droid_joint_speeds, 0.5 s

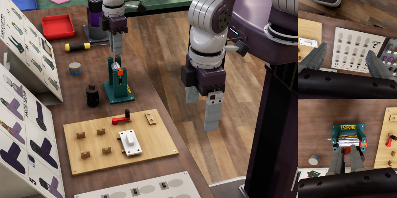R joints -2 34 24 100 2 21 -8, 433 -175 157, -1 1 -100, -14 99 1, 18. L joints 26 14 25 112 1 30 -26, 356 332 250, 0 -1 -100, 0 100 -1, 94. Torso joints 872. Base. Camera 664 966 767, -23 -79 -57, -96 29 0

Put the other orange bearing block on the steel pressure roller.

[0.16, 0.08, 0.03, -0.05, 0.01, -0.07, 0.07, 1.00, 0.00, 0.00, 0.00, 0.00, 0.00, 0.00, 0.00, 0.00, 0.000, 0.000, 0.000, 0.000]
